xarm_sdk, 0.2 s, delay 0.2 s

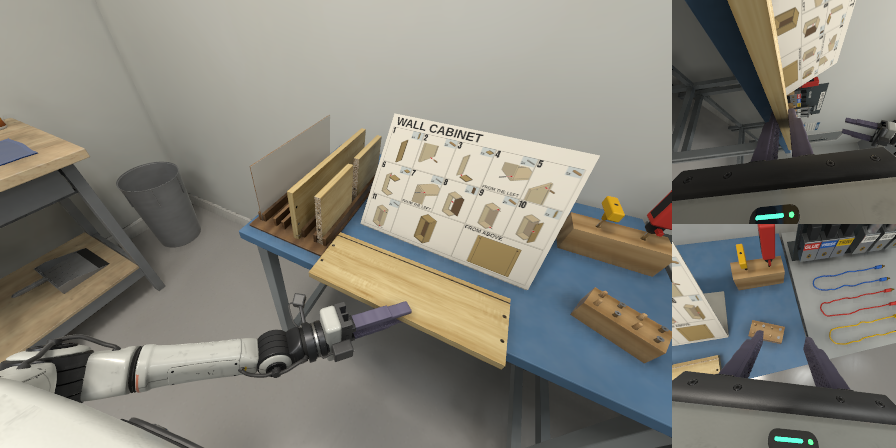R 480 -421 274, 43 -25 -87, -50 -87 0, 70. L 451 -10 9, 60 -80 0, 0 0 100, 16. Base. Camera 149 27 502, 70 24 -68, 33 -94 0
right.set_servo_cartesian([480.0, -421.2, 274.3, 180.0, -30.1, -30.0])
right.set_gripper_position(462)
left.set_servo_cartesian([451.0, -10.3, 9.2, 90.2, -0.1, 37.0])
left.set_gripper_position(105)
base.move(0.0, 0.0, 0.0)

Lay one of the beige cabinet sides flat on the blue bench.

right.set_servo_cartesian([479.6, -421.2, 274.6, 180.0, -30.1, -30.0])
left.set_servo_cartesian([451.0, -11.4, 1.1, 89.6, -0.8, 37.5])
left.set_gripper_position(224)
